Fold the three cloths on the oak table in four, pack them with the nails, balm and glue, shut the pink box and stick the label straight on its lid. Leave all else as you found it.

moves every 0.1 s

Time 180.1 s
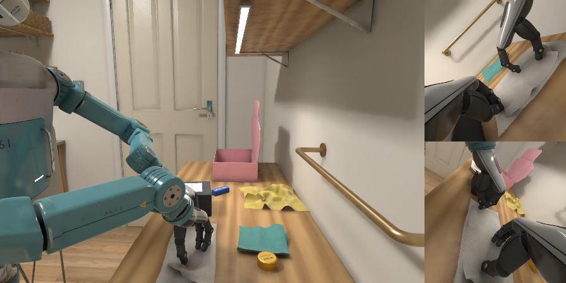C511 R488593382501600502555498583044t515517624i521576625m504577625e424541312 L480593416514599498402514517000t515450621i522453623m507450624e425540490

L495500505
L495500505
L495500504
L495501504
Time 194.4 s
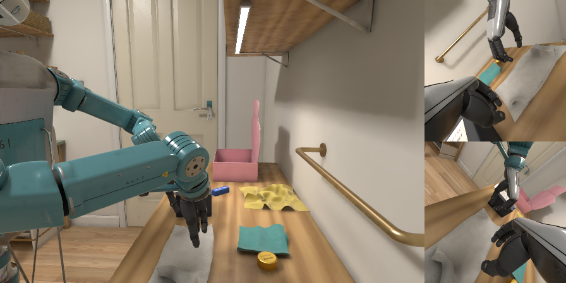C511 R491579378512599494508505600044t515518624i521576625m504576626e430531314 L477584418503600498405504532011t515466624i521440625m504440625e427532496

R506500505505499498500
R505500503503499499500
hold
R501500501
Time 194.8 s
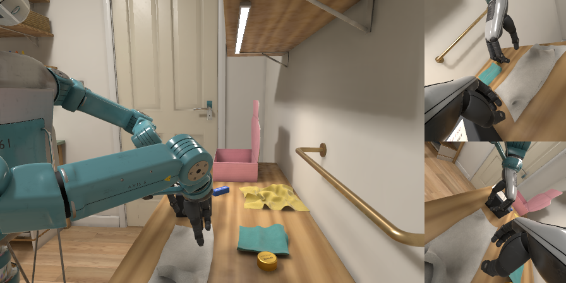C511 R493579379514599499506500600044t515518624i521576625m504576626e430532315 L477584418503600498405504532011t515466624i521440625m504440625e427532496

hold
hold
hold
Rt500499500i500501500m500501499 L499498499501504500500t500506500i500495500m500495500
R501500501501501500500 L499496496501508499500t500511500i500489500m500489500
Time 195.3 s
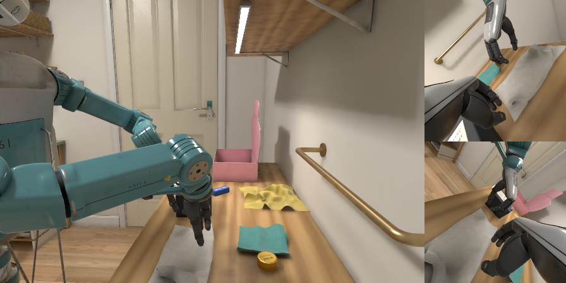C511 R493579379514599499506500600044t515517624i521576625m504577625e430532315 L477583418503600499406503534014t515468624i521439625m504438625e427532496

Rm500501500 L500494493501512499500t500515500i500484500m500485500
R501500502501501500500 L499494492501516499500t500512500m500488500
R501500502501502500500 L499494491502518499500
R501500502501502500500 L499495490502518499500
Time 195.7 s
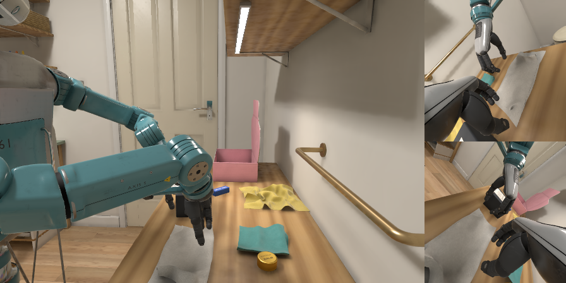C511 R494579380514599500509499600046t515517624i521577625m504578625e430532315 L476581414505600500417504556044t515483625i521423625m504423625e428529497

R501500502501502500500 L499496489501518499500
R501500502 L499497489501518499500e506490499
R501500502501501500500 L499498489501517499500e507490497
R501500502501502500500 L499498488501517498500e508491495
